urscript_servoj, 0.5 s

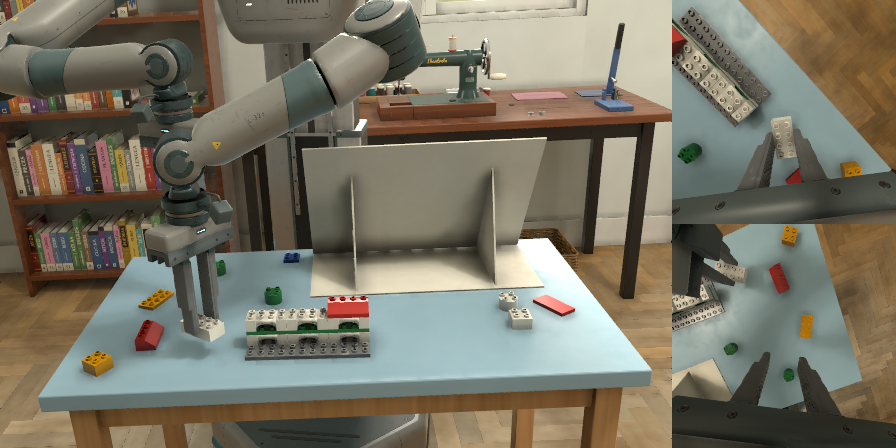R joints 57 36 -86 126 -121 93 109, 419 -129 164, 0 0 -100, -34 -94 0, 46. L joints 69 3 -105 68 74 -67 -45, 605 -47 57, 1 0 -100, 90 -43 1, 31. Torso joints 844. Base. Camera 1476 335 557, -92 -17 -36, -17 98 -5
servoj([0.9951, 0.6252, -1.4964, 2.2059, -2.1070, 1.6282, 1.8983]) # right
rq_move(164) # right
servoj([1.1987, 0.0607, -1.8409, 1.1904, 1.2979, -1.1710, -0.7784]) # left
rq_move(194) # left
set_torso([0.844])
set_base([0.000, 0.000, 0.0000])

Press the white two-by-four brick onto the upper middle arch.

servoj([1.2703, 0.3519, -1.8083, 1.5776, 1.2688, -1.2397, -0.2673]) # left
rq_move(255) # left
set_base([0.000, 0.000, -0.0004])
